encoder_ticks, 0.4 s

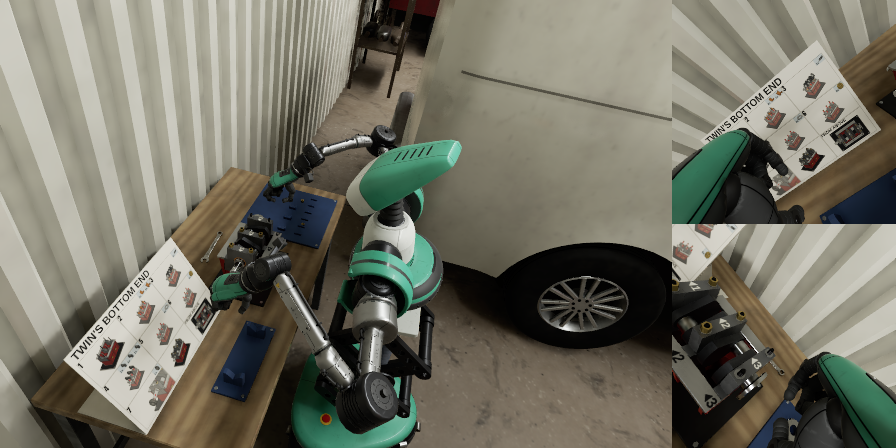R joints 129 74 -107 133 80 -66 44, 438 -184 218, 0 0 -100, 95 32 0, 10, tips 17 29 107, 17 65 108, 7 44 74, -10 40 66, -22 39 59. L joints 104 101 -66 134 90 -81 33, 380 339 282, 0 1 -100, -100 1 0, 22, tips 15 -21 124, 15 -72 125, 6 -43 74, -10 -40 66, -21 -39 60. Torso joints 229. Base. Camera 96 935 1112, 9 -77 -63, -96 -23 14
3515,2890,831,3560,2959,1298,2548,10,17,29,107,17,65,108,7,44,74,-10,40,66,-22,39,59,3230,3199,1300,3573,3071,1121,2428,22,15,-21,124,15,-72,125,6,-43,74,-10,-40,66,-21,-39,60,229,0,0,2048

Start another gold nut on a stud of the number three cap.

3436,3065,829,3402,3277,1352,1765,10,17,29,107,17,65,108,7,44,74,-10,40,66,-21,39,59,3230,3197,1301,3573,3070,1119,2429,22,15,-21,124,15,-73,125,6,-44,73,-10,-40,66,-21,-39,60,229,0,0,2048
